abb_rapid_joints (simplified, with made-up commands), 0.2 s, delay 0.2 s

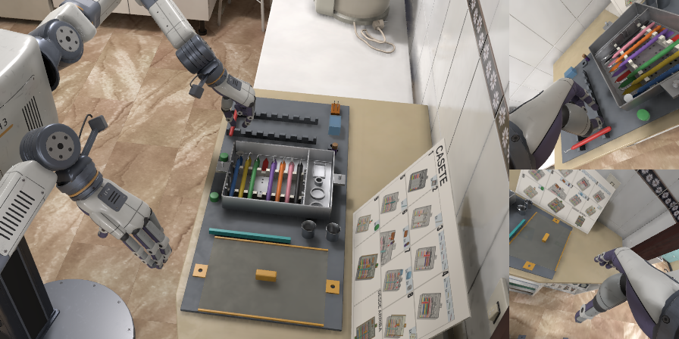R joints 95 48 -68 131 -108 101 -103, 450 -150 268, 0 0 -100, 100 0 0, 96, tips 15 -12 123, 21 106 124, 4 106 125, -13 107 122, -28 104 102. L joints 35 95 -51 130 47 -58 64, 431 414 78, -2 6 -100, -98 -22 0, 4, tips 15 -32 124, 15 -61 126, 7 -42 72, -10 -39 64, -22 -40 58. Torso joints 686. Base. Camera 840 -688 1078, -22 67 -71, 94 33 2
T_ROB_R: MoveAbsJ [94.5,48.5,-67.6,131.3,-107.8,101.3,-103.1], v10, fine, tool0;
T_ROB_R: g_MoveTo 96.0;
T_ROB_R: Set_thumb [14.9,-12.1,123.1];
T_ROB_R: Set_index [21.1,105.7,124.2];
T_ROB_R: Set_middle [4.0,106.3,125.3];
T_ROB_R: Set_ring [-12.5,106.7,121.6];
T_ROB_R: Set_little [-28.1,104.4,102.2];
T_ROB_L: MoveAbsJ [35.2,95.3,-50.8,130.1,47.5,-57.6,63.8], v10, fine, tool0;
T_ROB_L: g_MoveTo 4.4;
T_ROB_L: Set_thumb [15.0,-32.2,124.3];
T_ROB_L: Set_index [15.5,-61.1,125.6];
T_ROB_L: Set_middle [6.6,-42.1,71.9];
T_ROB_L: Set_ring [-10.0,-39.2,64.1];
T_ROB_L: Set_little [-21.9,-39.8,57.9];
Set_torso [686.3];
Set_base [0.0,0.0,0.0];

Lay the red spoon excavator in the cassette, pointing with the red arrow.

T_ROB_R: MoveAbsJ [94.6,48.4,-67.6,131.2,-107.7,101.4,-103.2], v10, fine, tool0;
T_ROB_L: MoveAbsJ [34.6,109.9,-61.5,124.2,54.7,-32.7,56.1], v300, fine, tool0;
T_ROB_L: g_MoveTo 5.1;
T_ROB_L: Set_thumb [15.1,-32.4,124.3];
T_ROB_L: Set_index [15.0,-60.9,125.6];
T_ROB_L: Set_middle [6.6,-43.1,73.4];
T_ROB_L: Set_ring [-10.0,-39.7,65.1];
T_ROB_L: Set_little [-21.4,-39.8,58.9];
Set_torso [685.4];
Set_base [0.0,-0.1,0.0];
